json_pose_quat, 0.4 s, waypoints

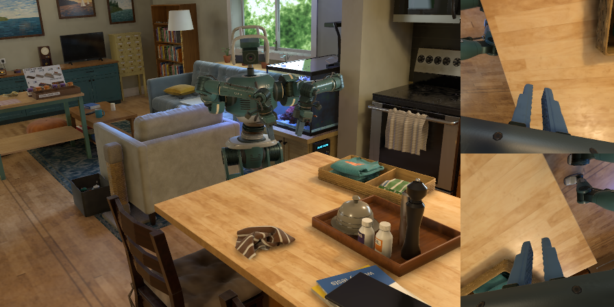R 505 -45 193, -8 21 -97, -100 -4 7, 15. L 502 93 193, -6 -20 -98, 100 3 -7, 15. Base. Camera 2455 -688 843, -92 21 -33, 24 97 -5
{"right": {"position": [0.505, -0.045, 0.193], "rotation": [0.048, -0.714, 0.691, 0.102], "gripper": 0.015}, "left": {"position": [0.502, 0.093, 0.193], "rotation": [0.047, 0.691, 0.716, -0.092], "gripper": 0.015}, "base": [0.000, 0.000, 0.000]}

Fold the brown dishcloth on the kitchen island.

{"left": {"position": [0.502, 0.093, 0.194]}, "base": [0.029, -0.068, 0.067]}
